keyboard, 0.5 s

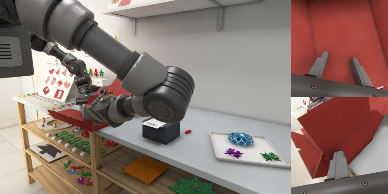R -216 277 813, -31 44 84, 95 8 31, 0. L -299 330 987, 25 87 -43, -86 0 -50, 50. Base. Camera 1149, 0 22 97, 100 -1 0

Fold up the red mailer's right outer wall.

R> a9 f5 w7 k1 q1
